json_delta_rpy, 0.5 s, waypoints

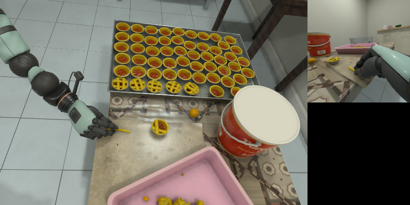R 392 -267 568, 78 -3 -63, 29 -87 40, 0, tips 15 41 125, 21 53 126, 5 53 126, -11 40 66, -27 37 60. Camera 432 -565 1169, 13 55 -83, 99 -3 13

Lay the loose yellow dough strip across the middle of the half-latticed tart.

{"arm": {"position": {"x": 0.1, "y": 2.7, "z": 6.9}, "rotation": {"roll": 0.3, "pitch": 0.1, "yaw": 0.1}, "thumb": {"thumb_x": 0.6, "thumb_y": 10.9, "thumb_z": -3.0}, "index": {"index_x": -1.1, "index_y": -8.4, "index_z": -3.1}, "middle": {"middle_x": 0.0, "middle_y": -9.1, "middle_z": -3.1}, "ring": {"ring_x": 0.0, "ring_y": 0.0, "ring_z": -3.0}, "little": {"little_x": 0.0, "little_y": 0.0, "little_z": -3.0}}}
